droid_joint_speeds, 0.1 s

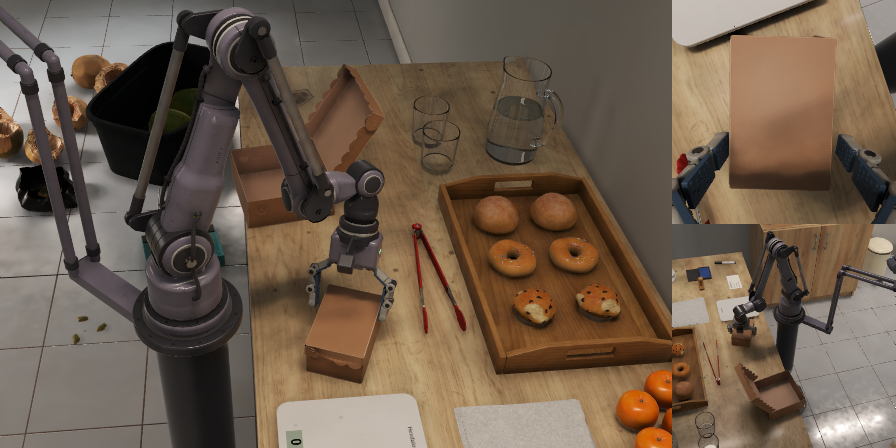R joints 26 20 161 -14 101 -50, 205 -160 56, -28 -13 -95, -40 92 -1, 106. Camera -571 -701 1050, 61 45 -65, 62 -79 4

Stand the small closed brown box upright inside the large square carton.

[0.08, 0.22, 0.24, 0.05, 0.02, -0.09, 0.00]
